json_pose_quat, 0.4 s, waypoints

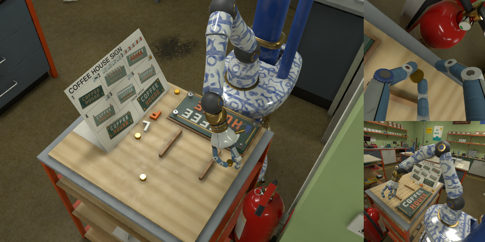R 531 184 85, 14 47 -87, 97 9 21, 32, tips 0 -22 150, 25 14 147, -19 7 146. Base. Camera 1220 398 1209, -53 -33 -79, -54 84 1
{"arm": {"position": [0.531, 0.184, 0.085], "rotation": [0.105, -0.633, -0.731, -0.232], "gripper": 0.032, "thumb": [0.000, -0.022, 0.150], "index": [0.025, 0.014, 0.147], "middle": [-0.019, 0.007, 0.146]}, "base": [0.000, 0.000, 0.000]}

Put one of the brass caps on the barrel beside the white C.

{"arm": {"position": [0.434, 0.180, 0.090], "rotation": [0.130, -0.606, -0.753, -0.221], "gripper": 0.016, "thumb": [0.000, -0.013, 0.146], "middle": [-0.007, -0.006, 0.139]}}
